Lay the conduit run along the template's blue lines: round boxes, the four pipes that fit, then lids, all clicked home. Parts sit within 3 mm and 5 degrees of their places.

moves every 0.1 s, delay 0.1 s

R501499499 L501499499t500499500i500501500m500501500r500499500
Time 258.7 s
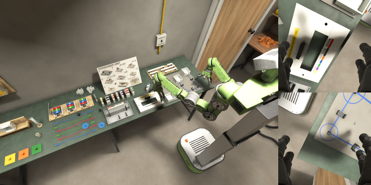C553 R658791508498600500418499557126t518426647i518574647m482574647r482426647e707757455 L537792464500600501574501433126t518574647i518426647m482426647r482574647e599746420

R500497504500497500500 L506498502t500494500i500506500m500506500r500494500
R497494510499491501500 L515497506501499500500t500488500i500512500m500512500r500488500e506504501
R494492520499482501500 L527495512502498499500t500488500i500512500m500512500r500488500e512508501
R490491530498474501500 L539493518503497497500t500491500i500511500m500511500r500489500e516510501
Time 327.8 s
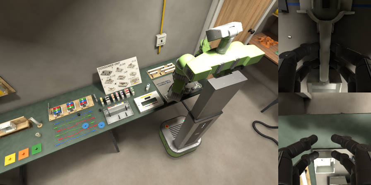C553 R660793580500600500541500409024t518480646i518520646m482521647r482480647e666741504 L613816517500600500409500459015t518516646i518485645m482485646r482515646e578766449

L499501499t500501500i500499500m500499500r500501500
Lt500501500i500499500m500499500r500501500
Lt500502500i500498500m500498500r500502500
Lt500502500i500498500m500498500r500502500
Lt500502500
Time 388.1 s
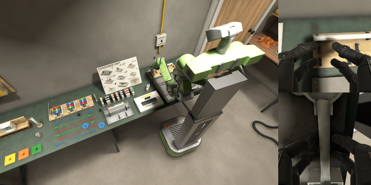C553 R598817486500600500541500409024t518480646i518520647m482520647r482480646e674763478 L535793557481583553594500534026t519521646i518479646m482479646r482521647e573761454

Rt500504500i500495500m500495500r500504500
Rt500504500i500500499m500494500r500504500
Rt500499500i500499499m500498499r500501500
Rt500503499i500493498m500494498r500505499
Rm500494497r500505498
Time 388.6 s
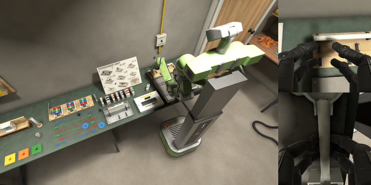C553 R598817486500600500542500409018t518483647i518517646m482516647r482483647e674763478 L535793557481583553594500534026t519521646i518479646m482479646r482521647e573761454

Ri500494498
R500498500
R500497500
R500496500
R500494499
R500491499
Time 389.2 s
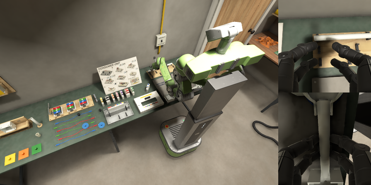C553 R598817486500600500541500409017t518484646i518516647m482516647r482484647e674762478 L535793557481583553594500534026t519521646i518479646m482479646r482521647e573761454

R500491499
R501496500i500495499m500495499
Rt500501500i500497500r500502500
Rt500501500m500498500
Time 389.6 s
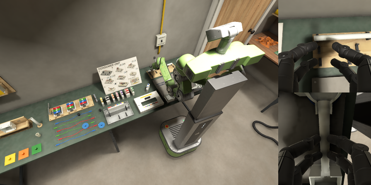C553 R598814486500600501542501409009t518486646i518511645m482511645r482488645e674761478 L535793557481583553594500534026t519521646i518479646m482479646r482521647e573761454

hold
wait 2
R501497500i500499500m500499500r500499500 L505499501501505500500
R501493500t500497500i500503500m500503500r500496500 L510497503501511501500
R500491499t500494501i500508501m500509501r500492501 L516496506502518501500
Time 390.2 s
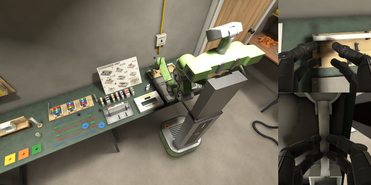C553 R598814486500600501541501409007t518487646i518510645m482510645r482489645e674761478 L536793557483583554595500531026t519521646i518479646m482479646r482521647e573761454

R500490499t500493501i500510502m500510502r500491502 L521494508504524500500
R500486501i500508501m500508501 L522494507504525500500
R500483505500497499500r500497501 L520495506503523500500
R499483520502490495500r500499500 L514497505502516500500
